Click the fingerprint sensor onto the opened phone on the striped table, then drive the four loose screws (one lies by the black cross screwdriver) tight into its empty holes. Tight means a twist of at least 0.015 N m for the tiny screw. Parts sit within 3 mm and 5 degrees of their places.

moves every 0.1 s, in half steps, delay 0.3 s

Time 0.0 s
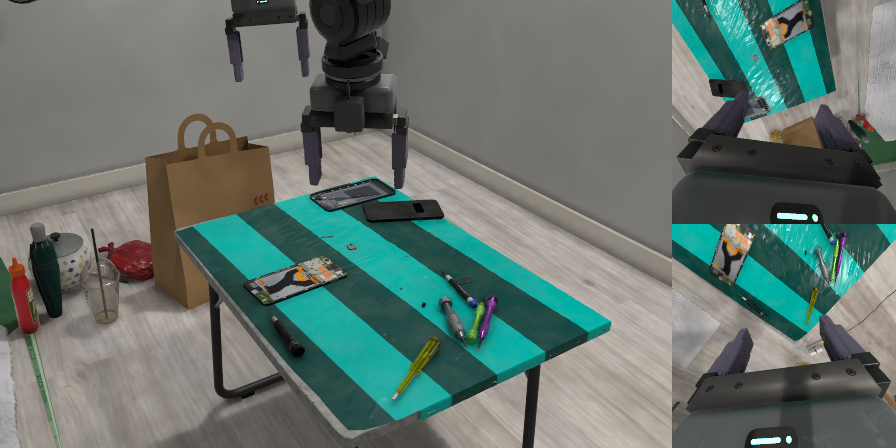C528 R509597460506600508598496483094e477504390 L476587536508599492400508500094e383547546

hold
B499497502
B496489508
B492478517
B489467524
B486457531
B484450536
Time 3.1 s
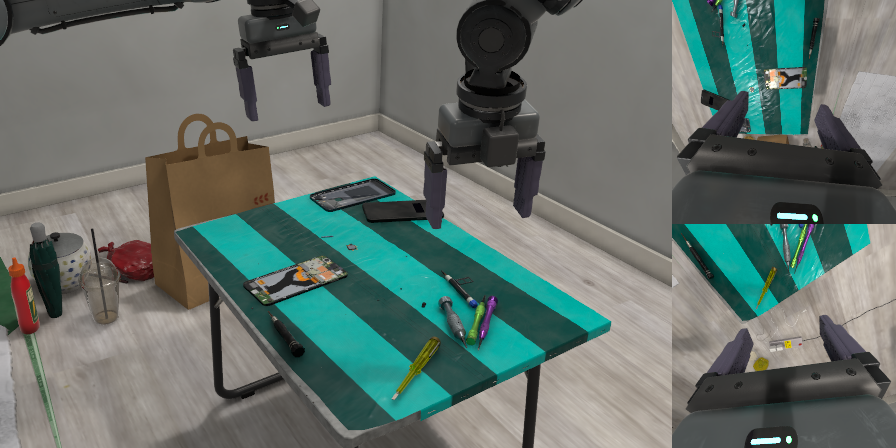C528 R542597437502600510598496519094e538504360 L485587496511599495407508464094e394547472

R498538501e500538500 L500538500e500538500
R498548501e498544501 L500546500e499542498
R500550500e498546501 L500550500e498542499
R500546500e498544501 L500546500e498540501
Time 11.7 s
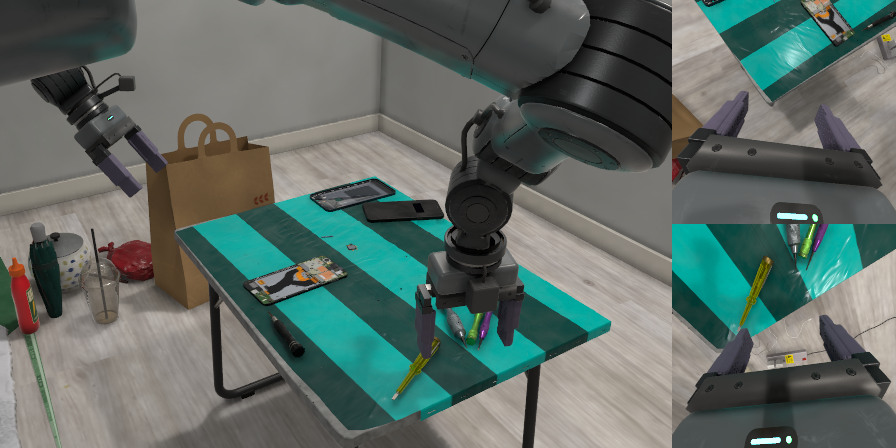C528 R542643437502600510598496519094e547536366 L422633538563576487480500402094e321532534

hold
hold
hold
R495502512502500501500
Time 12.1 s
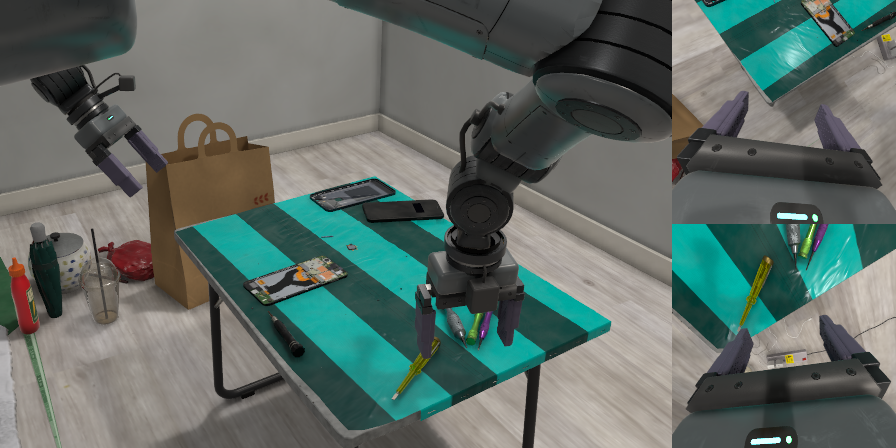C528 R542643437502600510598496519094e549532368 L422633538563576487480500402094e321532534

R489502526505498503494
R480504550509498503500
R474504571512498505488
R466506588514498506500
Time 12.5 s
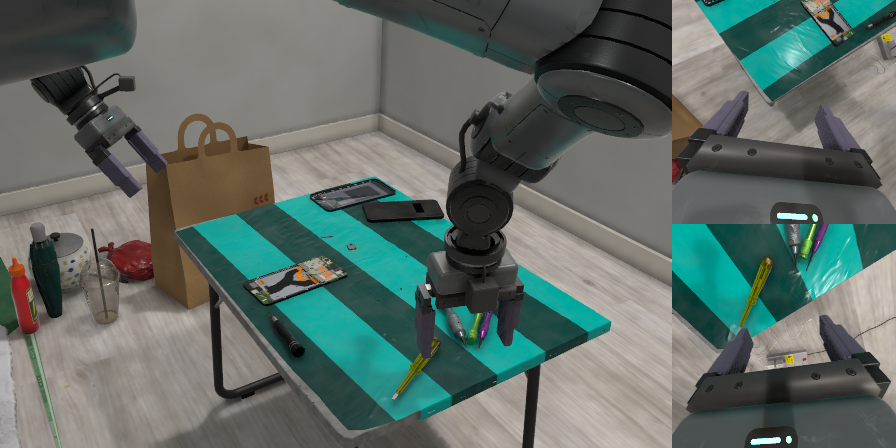C528 R542643438502599510598496519094e549532369 L422633538563576487480500402094e321532534

R464506601518496505494
R462506602518496505500
R462506600519498507494e499530552
R462504602519498507500e496532554
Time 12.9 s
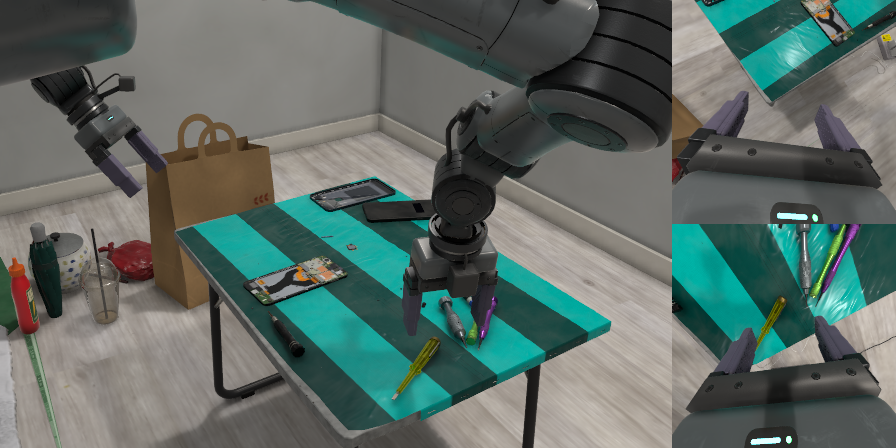C528 R536644452498598519598498521082e550538375 L422633538563576487480500402094e321532534

R463504603518496505494e491536553
R462506602520496504500e487536552
R462506600521496506493
R462504600519498507500
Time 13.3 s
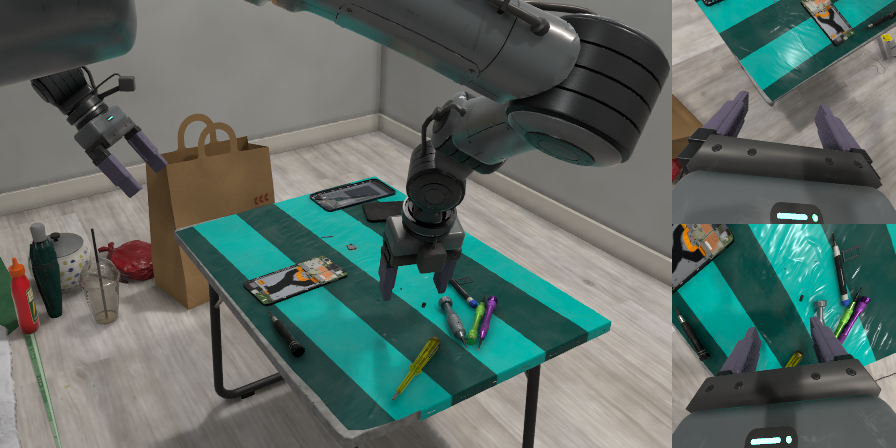C528 R528645475493594533597499523070e549545387 L422633538563576487480500402094e321532534

R462504600518498505494
R462504602520496504500
R463504599519496507496
R465506592516498505500
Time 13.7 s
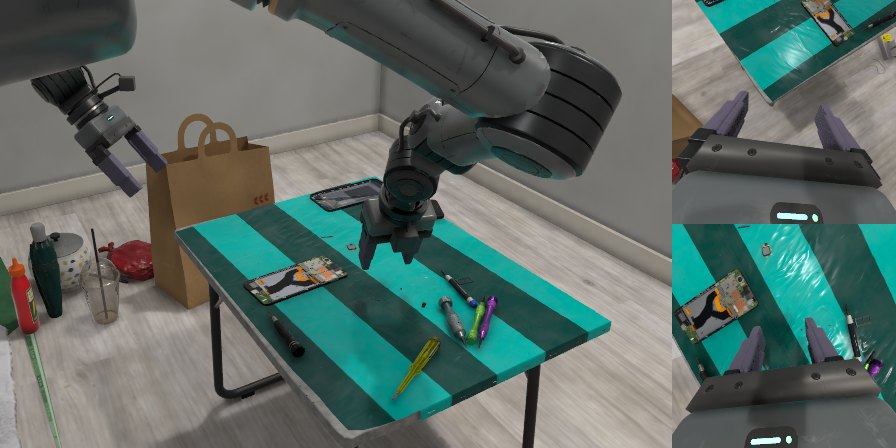C528 R519646498488588546597500525057e545553400 L422633538563576487480500402094e321532534

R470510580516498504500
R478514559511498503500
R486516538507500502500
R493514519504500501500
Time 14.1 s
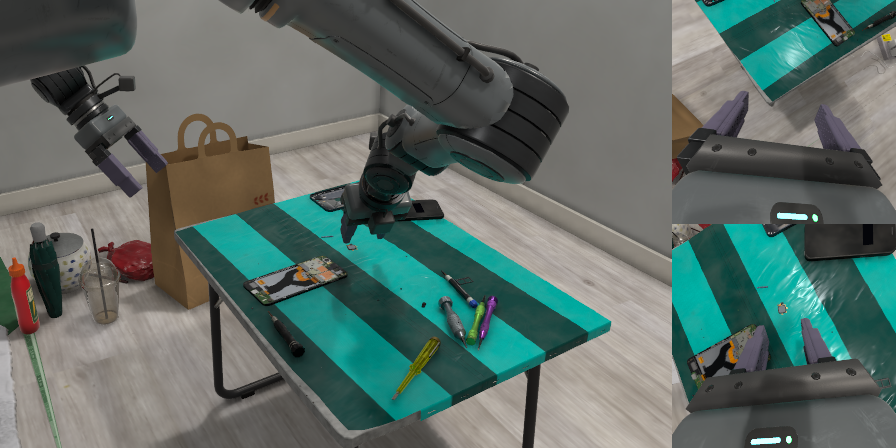C528 R511648520483581557596501528047e539560413 L422633538563576487480500402094e321532534

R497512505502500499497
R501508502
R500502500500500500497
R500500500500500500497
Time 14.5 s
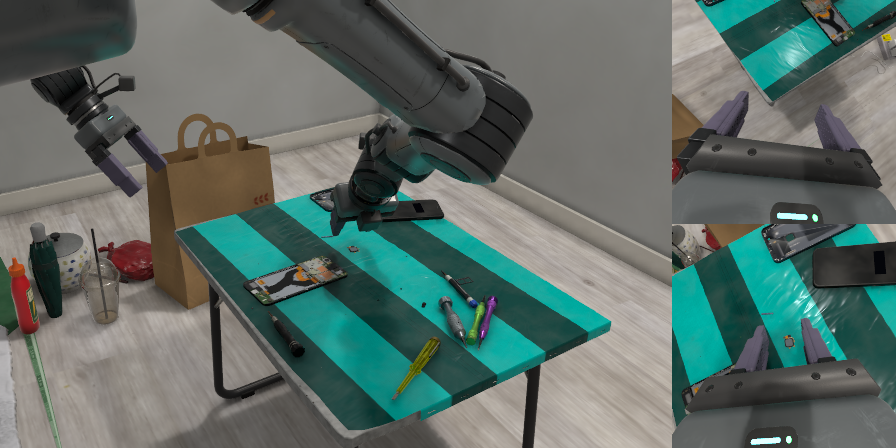C528 R508651530481577561596500529047e534564420 L422633538563576487480500402094e321532534

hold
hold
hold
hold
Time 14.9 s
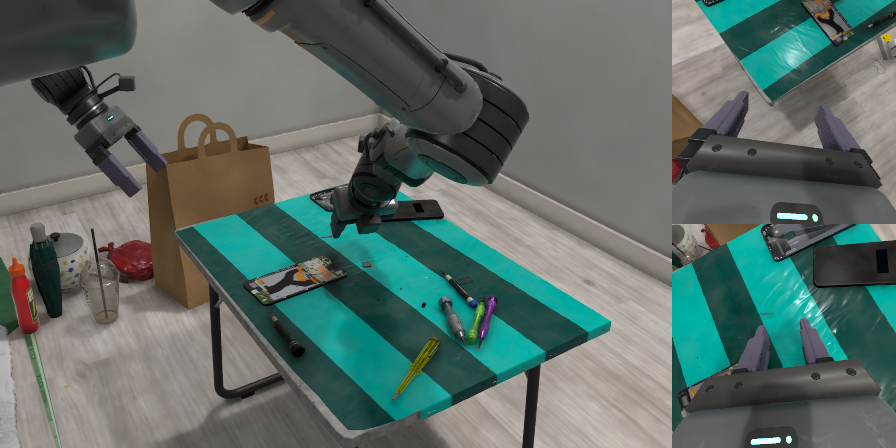C528 R508652530481576562596500529044e534564420 L422633538563576487480500402094e321532534

hold
R503496495
R505492488500502500500
R511490474500506500500
R520490456500508500500
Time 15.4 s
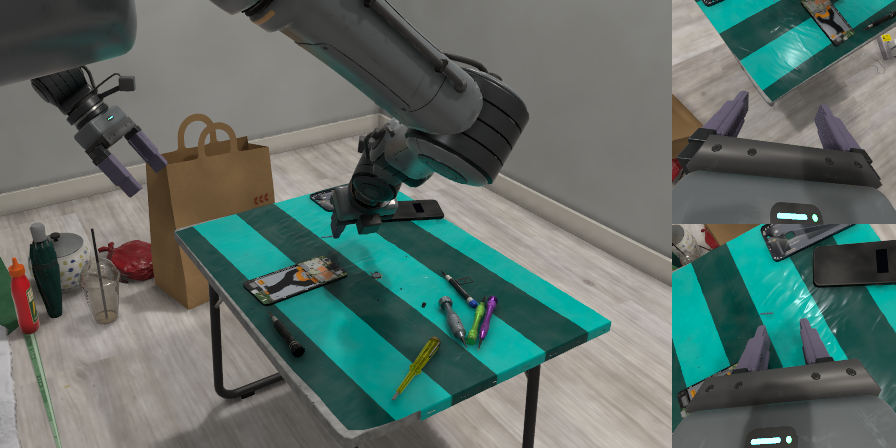C528 R508652530481576562596500529044e534564420 L422633538563576487480500402094e321532534

R528492435500510500500
R533492423500512500500
R529496430500512500500
R525504444500510500500
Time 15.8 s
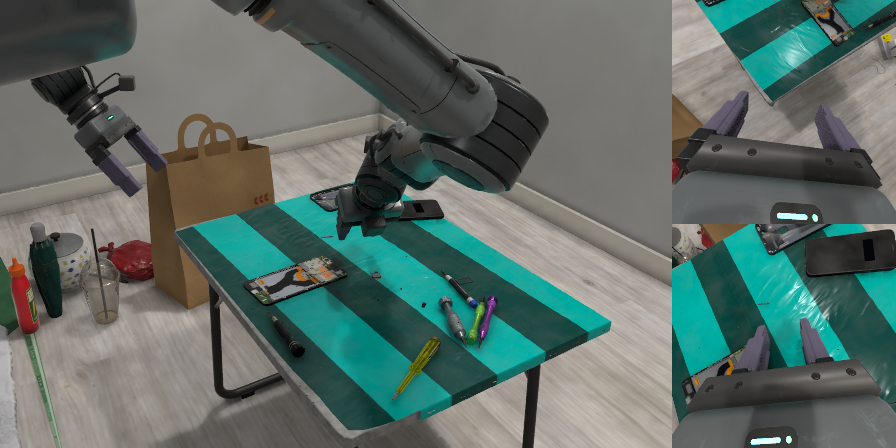C528 R511649522484576563597500524044e537563414 L422633538563576487480500402094e321532534

R515510466500508500500
R508512485
R503512497
R501510502
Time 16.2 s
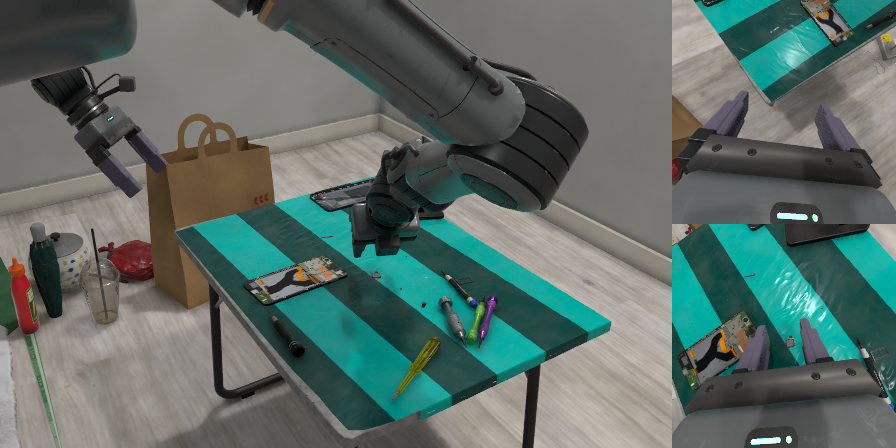C528 R517649508490577563599500516044e541560399 L422633538563576487480500402094e321532534

hold
hold
R500500500
hold
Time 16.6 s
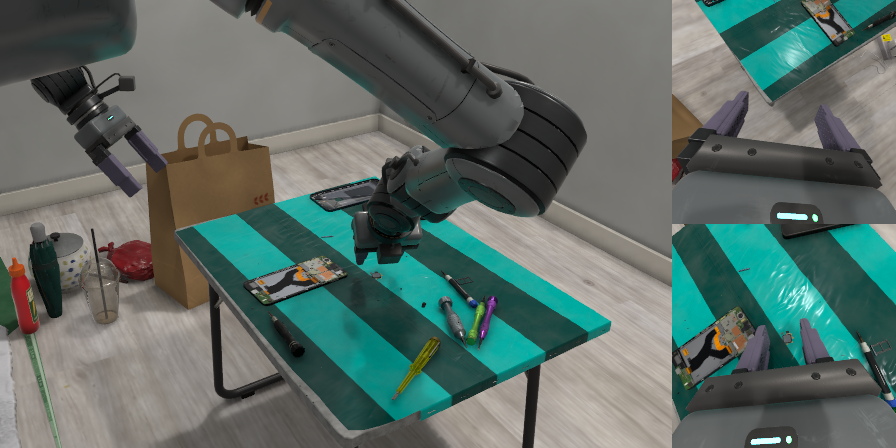C528 R518652507491577564599500515044e540561398 L422633538563576487480500402094e321532534

hold
R501502502
R501506502500502500492
R499512502
R498516501500500500486
R500518500
R500518500500500500484
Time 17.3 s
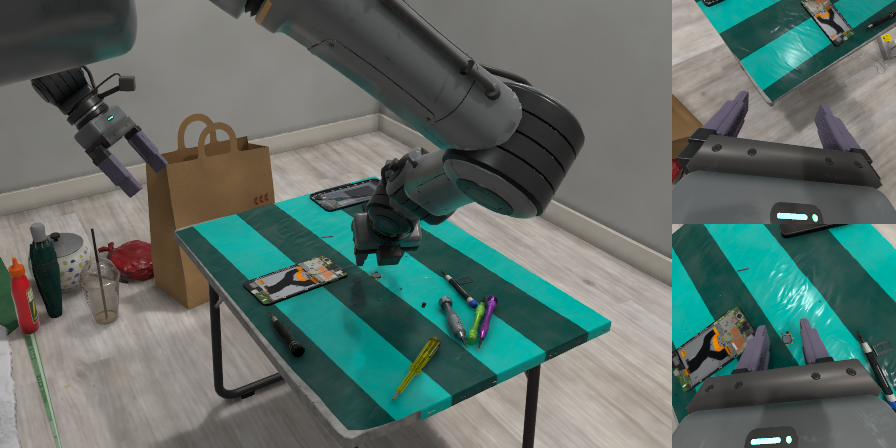C528 R518653507491577564599500514044e540562398 L422633538563576487480500402094e321532534

R500516500
R500512500
R500506500
R500504500
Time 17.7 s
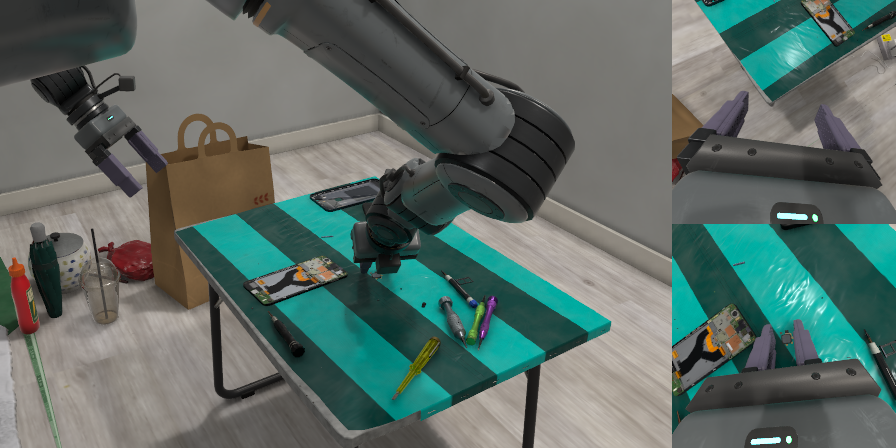C528 R518657507491577564599500514028e539563400 L422633538563576487480500402094e321532534

hold
hold
R500500500500502500497
hold
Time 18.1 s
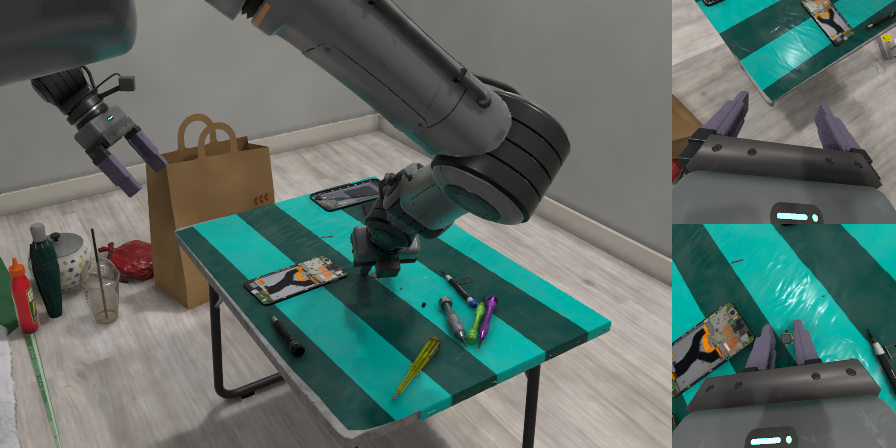C528 R518658508491577564599500514028e538564400 L422633538563576487480500402094e321532534

hold
hold
R500500500500500500497
hold
R500500500500500500497
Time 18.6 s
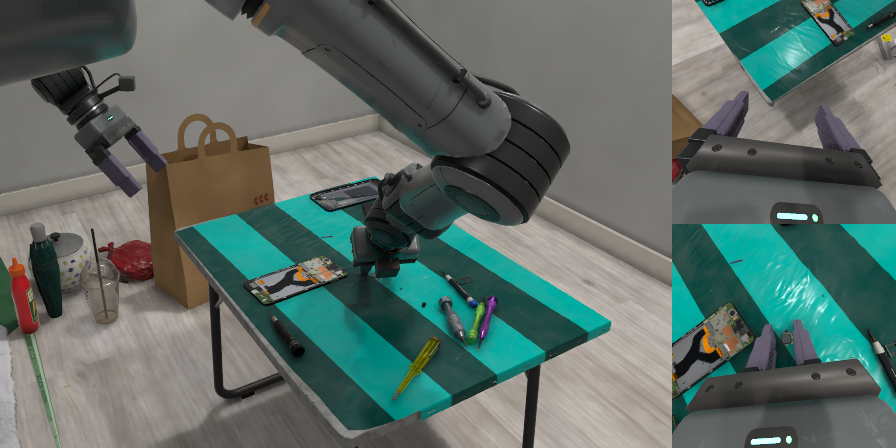C528 R517658508491577564599500513025e538564400 L422633538563576487480500402094e321532534

hold
R500500500500500500497
hold
R500500500500500500497
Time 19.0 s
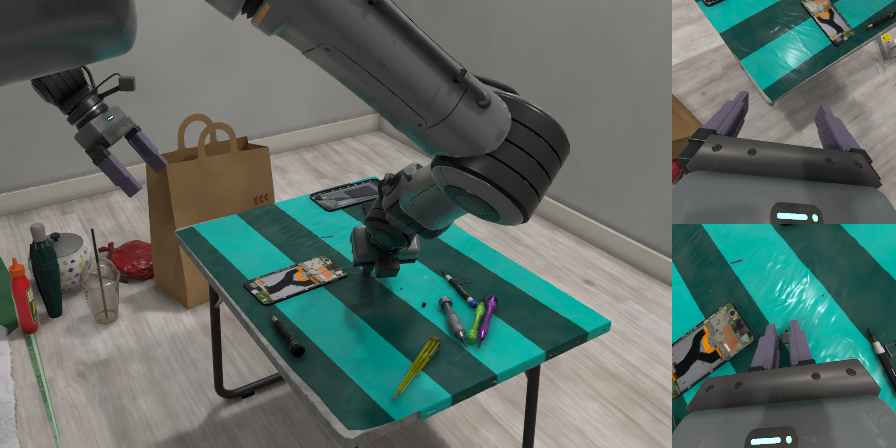C528 R517658508491577564599500513019e538564400 L422633538563576487480500402094e321532534

hold
R500500500500500500497
hold
hold
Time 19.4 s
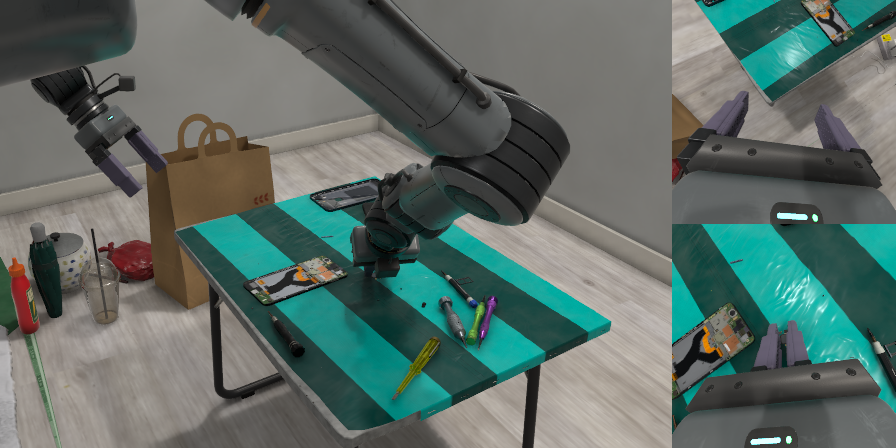C528 R517658508491577564599500513014e538564400 L422633538563576487480500402094e321532534

R500496500
R498490501500498500500
R487482500500492500500
R471480501498484501500
R446480502498472501500
R426484504500462500500
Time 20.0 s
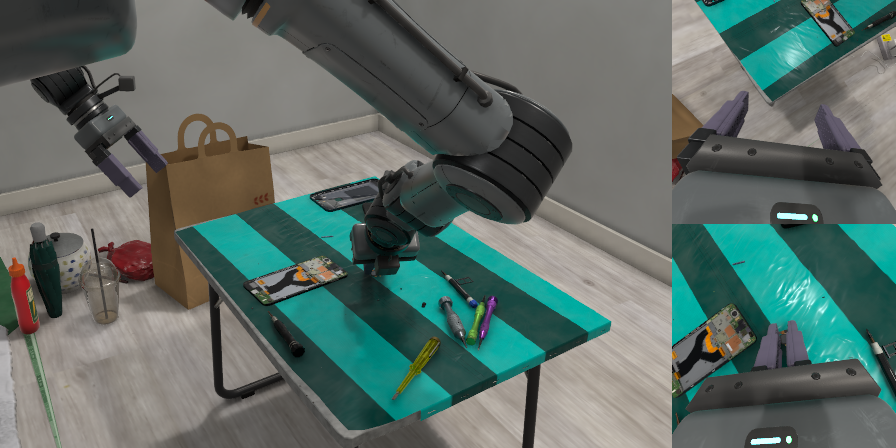C528 R517656508491577564599500515013e538564400 L422633538563576487480500402094e321532534

R416492505500456500500
R420498504500458500500
R438502502501468502500
R460508500501478502500
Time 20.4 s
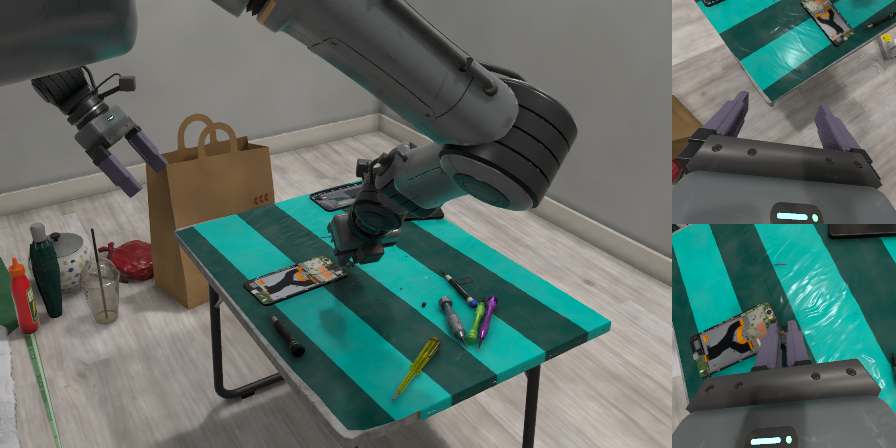C528 R504653508476577559593500538013e540562402 L422633538563576487480500402094e321532534

R480508498500488500500
R496506499
R500504500
hold
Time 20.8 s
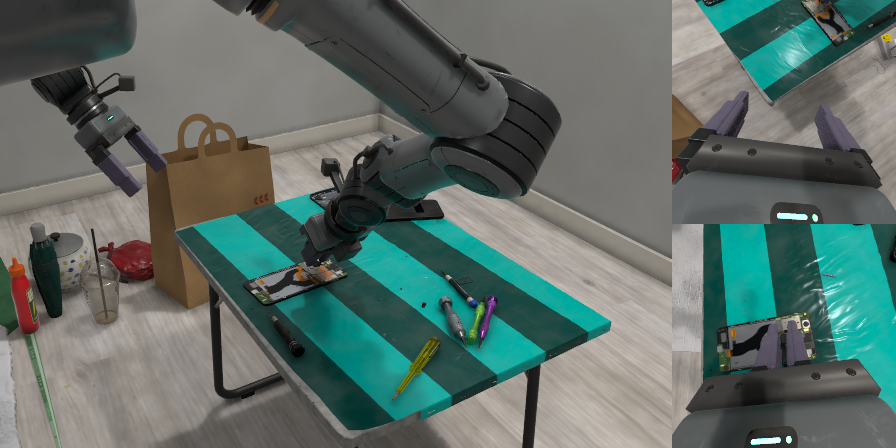C528 R492654508463576553582500557013e538562409 L422633538563576487480500402094e321532534

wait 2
R500502500
R500504500
R500506500
R498508501
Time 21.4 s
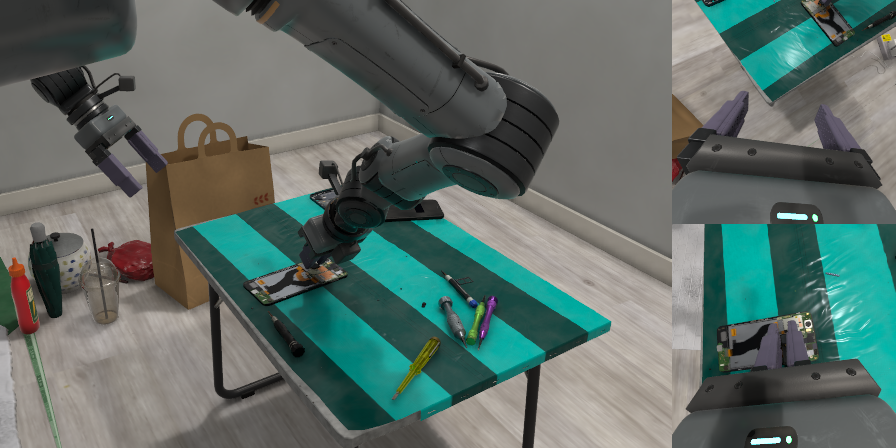C528 R492654508463577552582500558013e538563410 L422633538563576487480500402094e321532534

R498506501
R500504500500500500507
hold
hold
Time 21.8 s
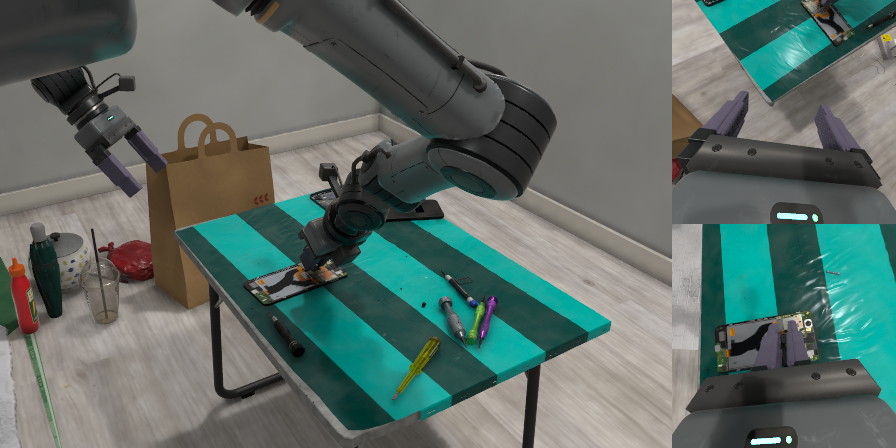C528 R491656508463577552582500558013e537563410 L422633538563576487480500402094e321532534

hold
hold
hold
hold
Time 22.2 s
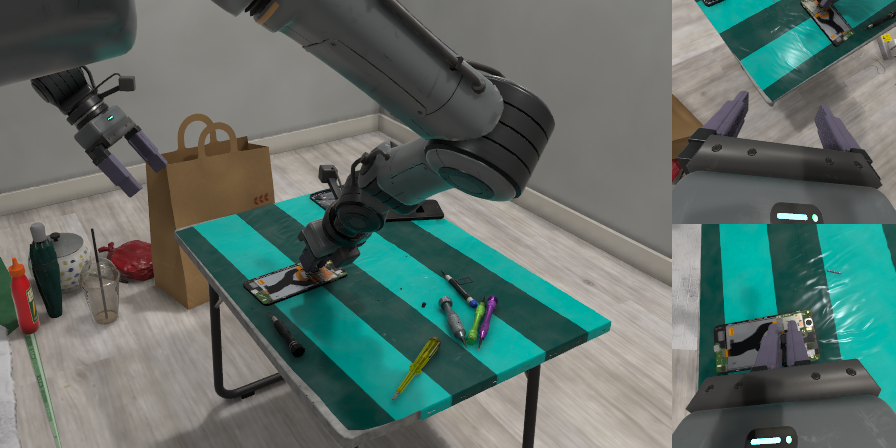C528 R491656508463577552582500558019e537563410 L422633538563576487480500402094e321532534

R500498500
R500496500497500497500
R501496498489500491500
R501496498479500486504
R502500499468500478500
R502502499460500472506
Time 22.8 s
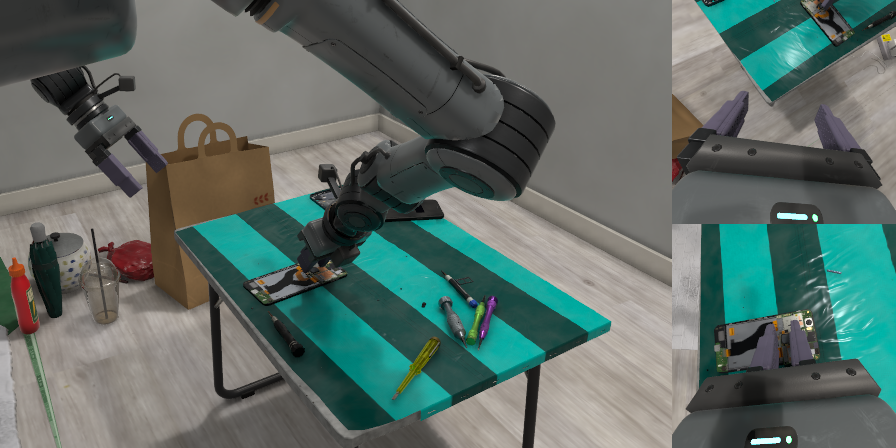C528 R491656508464578552582500558020e537563411 L422633538563576487480500402094e321532534

R501504498455500468500
R503504495455500468500
R503502495460500472500
R505502494468502478500
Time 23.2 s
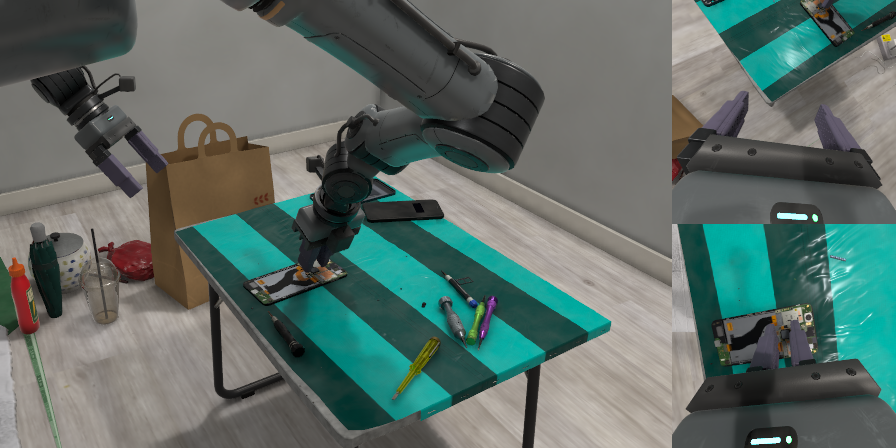C528 R492656507477592533582500557026e536560423 L422633538563576487480500402094e321532534

R505500494481502485500
R501500496489500493500
hold
hold
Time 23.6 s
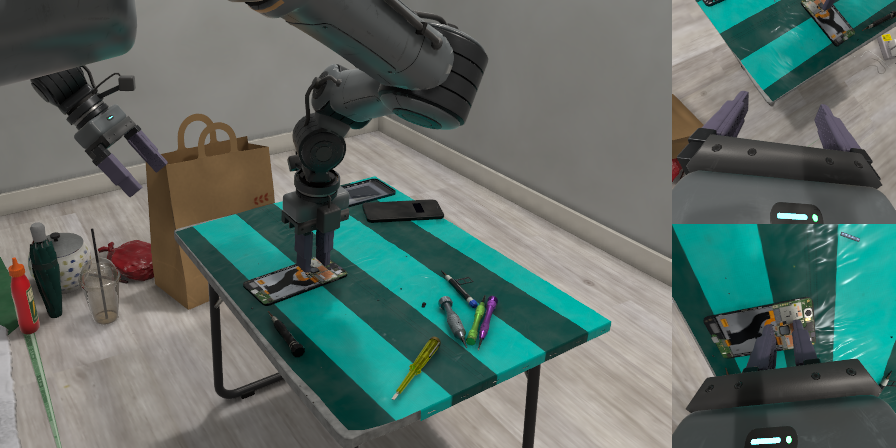C528 R493656507497600505582500557026e526558443 L422633539563577487480500402094e321532534

hold
hold
R500500500500500500474
hold
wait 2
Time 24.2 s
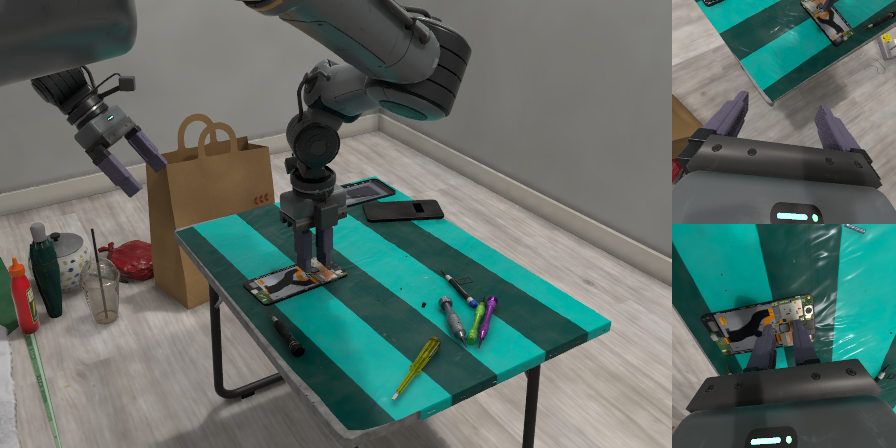C528 R493656506500600500582500557026e524558446 L422633538563576487480500402094e321532534

hold
hold
hold
hold
hold
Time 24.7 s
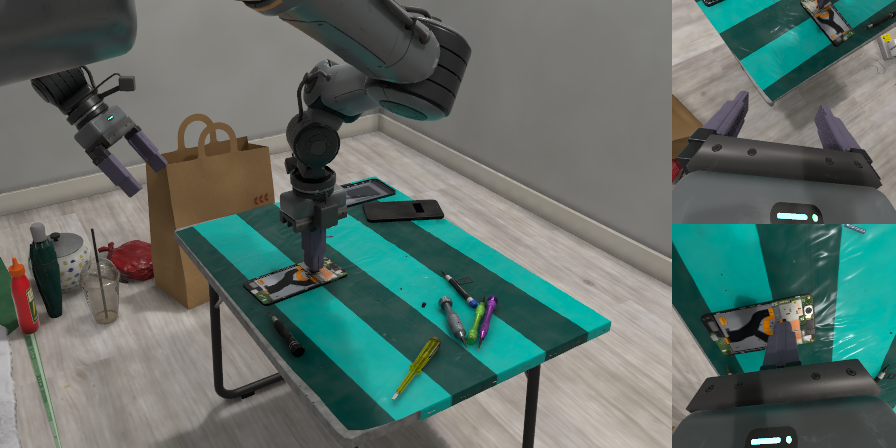C528 R493656506500600500582500557000e524557446 L422633538563576487480500402094e321532534

R500502500
R500506500
R498508501
R499508502
R501510502500502500500
R500510500
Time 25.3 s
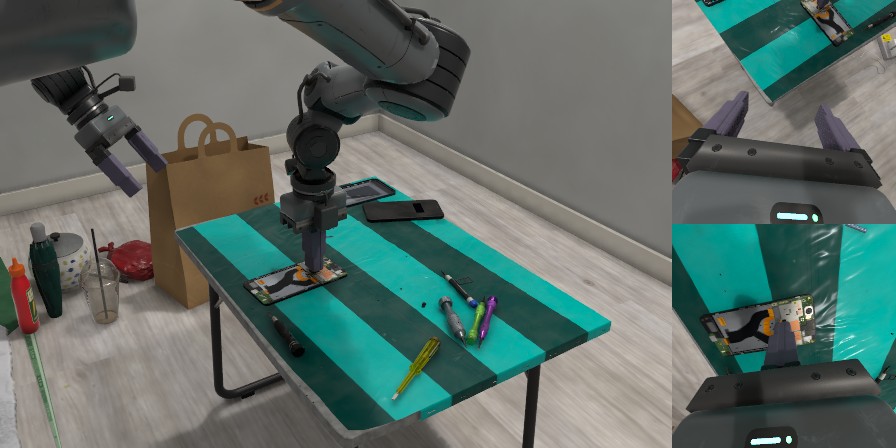C528 R493657506500600500582500557000e524558446 L422633538563576487480500402094e321532534

R500508500
R500508500
R500510500
hold
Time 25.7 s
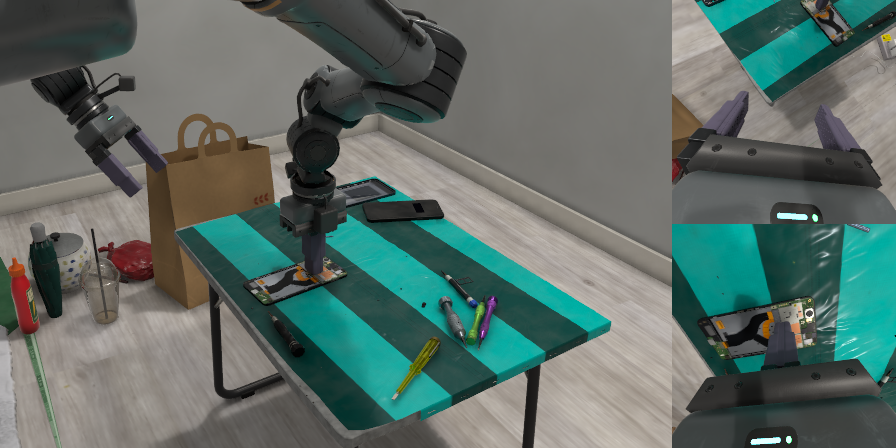C528 R493658507500600500583500556000e523558447 L422633538563576487480500402094e321532534

hold
R499504498
R502498499
R506486498500502500500
R515474495500504500510
R536474493502510499507
R553482490502516499511
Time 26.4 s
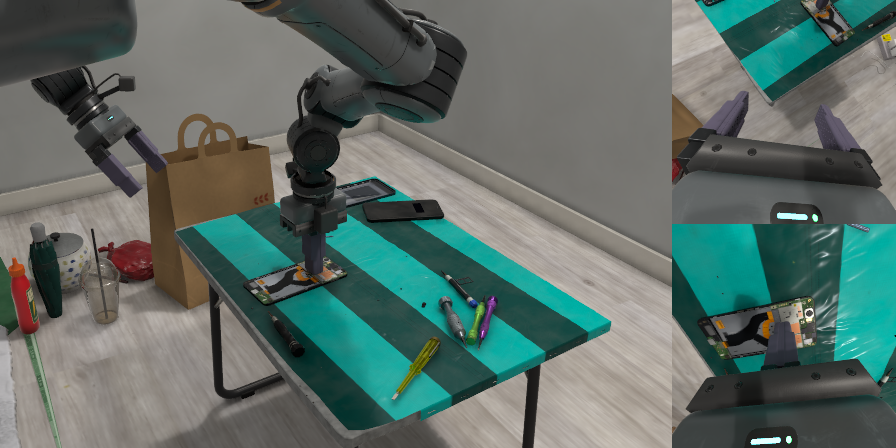C528 R493658506500600500583500556000e523558447 L422633538563576487480500402094e321532534

R573490484502520501500
R585498482502524501516
R588504481501526502500
R585506482502526501503
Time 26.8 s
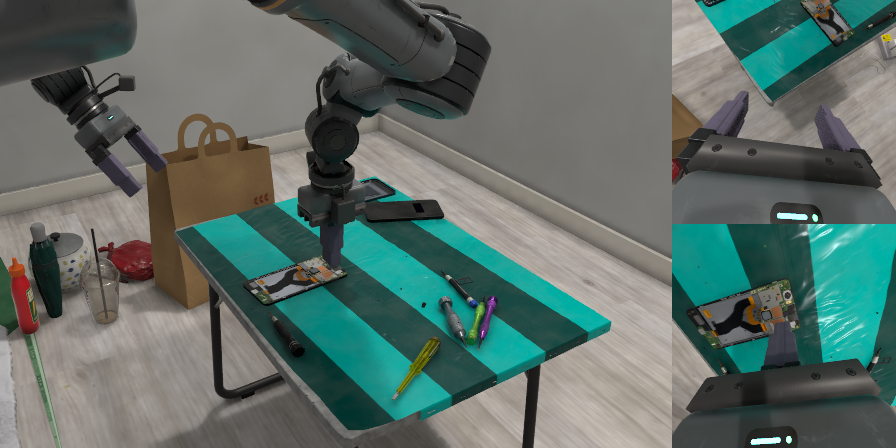C528 R502653505500600501588500548003e528556443 L422633538563576487480500402094e321532534

R569506485502520501500
R552510486500516500500
R531510491500510500500
R511508495
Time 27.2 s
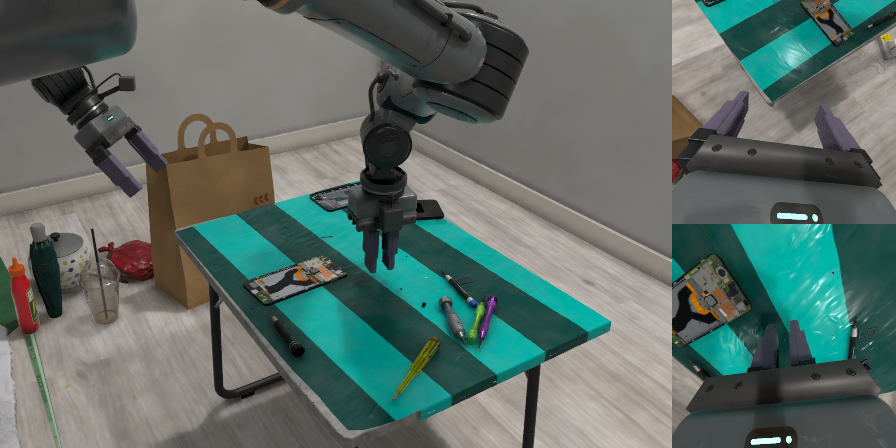C528 R521654501499600503595500530019e536554434 L422633538563576487480500402094e321532534

R501506498
R499504498
hold
hold
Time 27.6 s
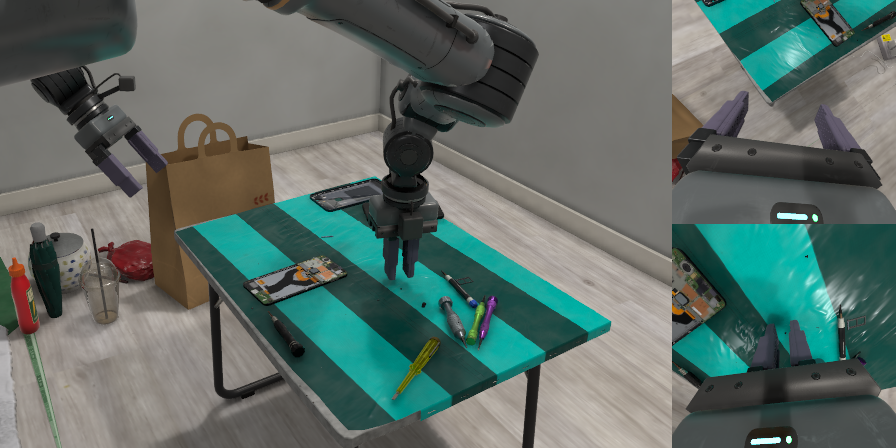C528 R527656499499600503597500525019e537554431 L422633538563576487480500402094e321532534

hold
R500502500
R500506500500500500497
R500512500
R500514500
R500514500
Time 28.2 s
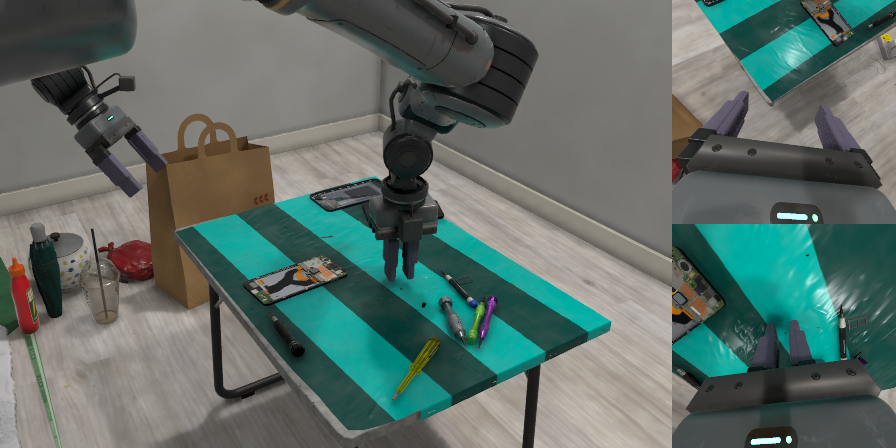C528 R527656498499600503597500525019e537554431 L422633538563576487480500402094e321532534

R498512501
R498508501
R500504500
R502502499500502500497
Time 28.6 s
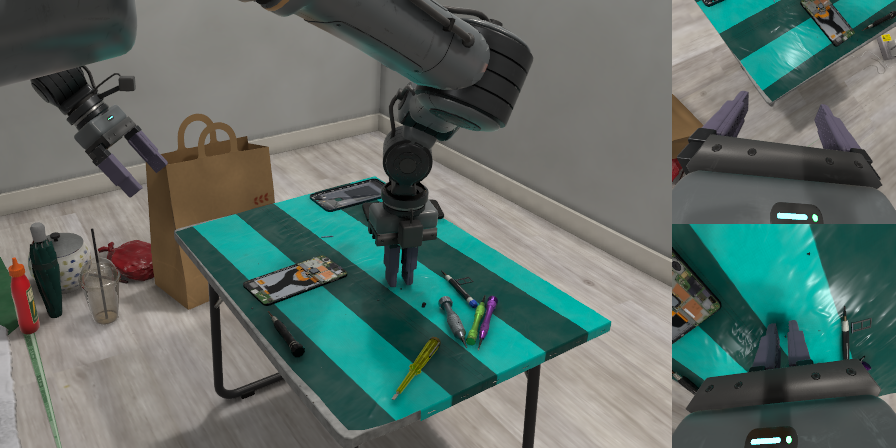C528 R527659498499600503597500525016e536555432 L422633538563576487480500402094e321532534

R502500499500502500497
hold
R500500500500500500487
hold
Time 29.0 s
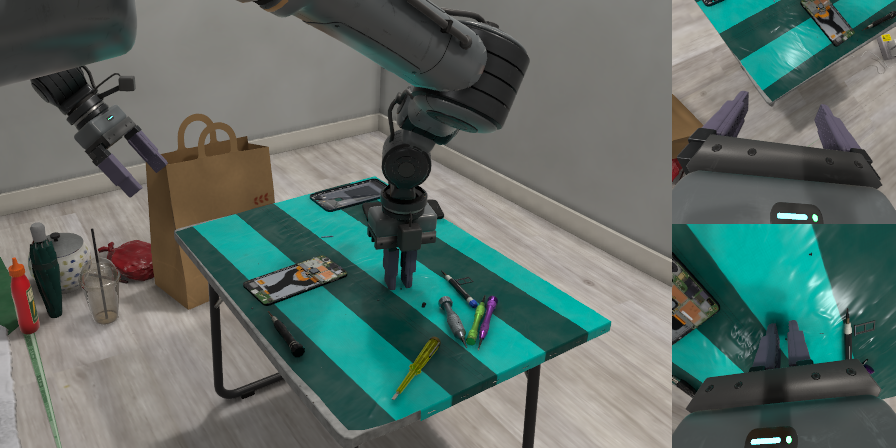C528 R527660499499600503597500525016e536556432 L422633538563576487480500402094e321532534

hold
hold
hold
hold
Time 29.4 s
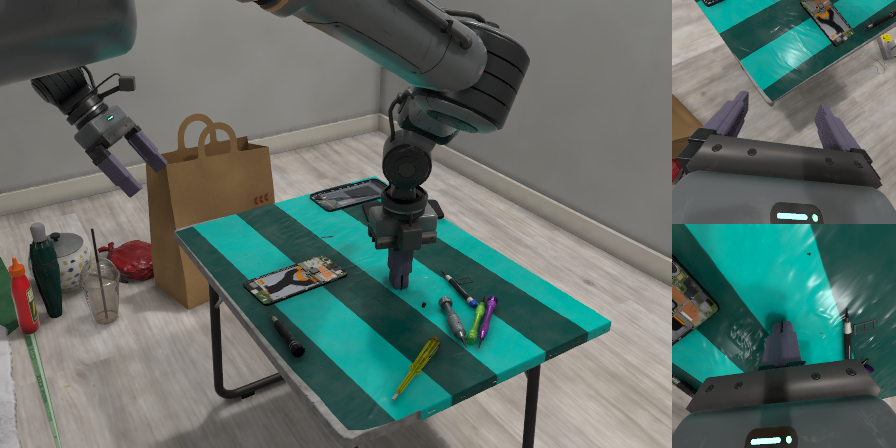C528 R527660499499600503597500524002e536556432 L422633538563576487480500402094e321532534

R498496501502500499509
R496490501504500501500
R487484506511500501500
R476482516520502502500
R460484525533506505500
R443484534544506505500
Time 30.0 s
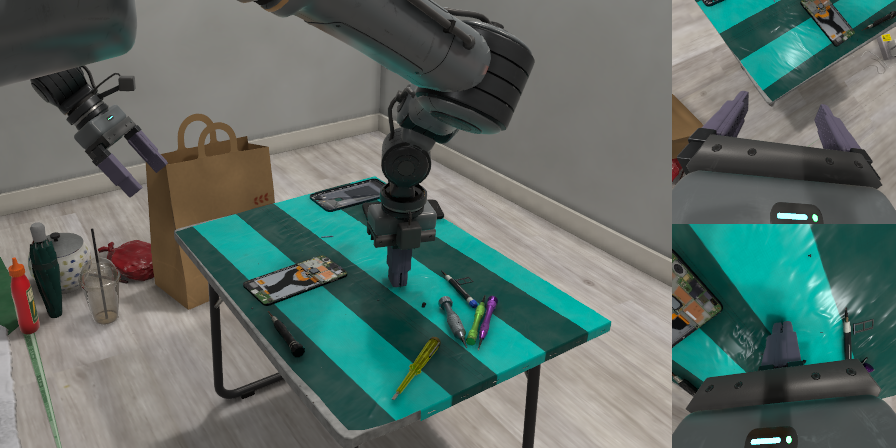C528 R526658499499600506597500524002e537555431 L422633538563576487480500402094e321532534

R432484538552508507500
R429486541557508510500
R427490541560508511500
R427492543560508511500
